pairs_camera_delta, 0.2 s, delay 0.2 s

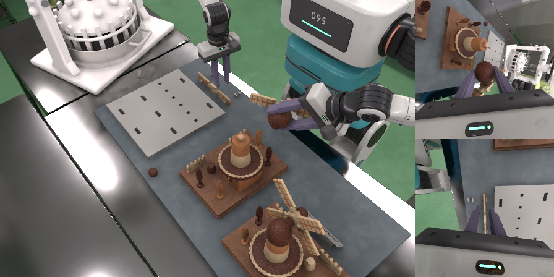R 48 -196 1326, 9 65 76, -90 38 -22, 26. L 182 -53 987, -58 7 81, -64 -65 -41, 51. Base. Camera 997, -6 -64 -77

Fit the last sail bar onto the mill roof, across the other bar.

R: position x=-1 y=+18 z=+36 rotation rx=+0.0 ry=-8.0 rz=-6.9 | L: position x=+0 y=+0 z=-1 rotation rx=+0.1 ry=+0.0 rz=+0.0 grip=-10 | base forward=+0 left=+0 turn_left=+0.0
